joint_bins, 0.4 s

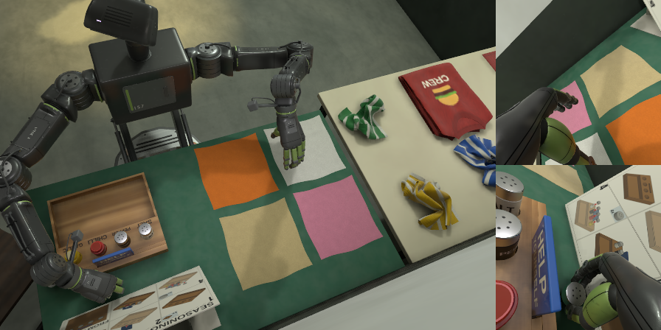R joints 89 47 -90 62 115 -62 -47, 608 -290 33, 0 -1 -100, 58 82 -1, 30, tips 15 23 124, 24 69 126, 6 68 125, -10 41 58, -22 41 52. L joints 102 75 -70 118 83 -89 41, 430 329 205, 0 0 -100, -100 0 0, 96, tips 15 12 123, 21 -106 124, 4 -106 125, -13 -107 122, -28 -104 102. Torso joints 281. Base. Camera 862 -83 1216, -37 26 -89, 37 92 11

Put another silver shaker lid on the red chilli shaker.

152 128 123 128 133 112 137 40 128 127 128 128 129 128 128 128 128 128 128 127 128 128 128 128 128 128 128 128 128 128 255 128 128 128 128 128 128 128 128 128 128 128 128 128 128 128 127 128 128 128
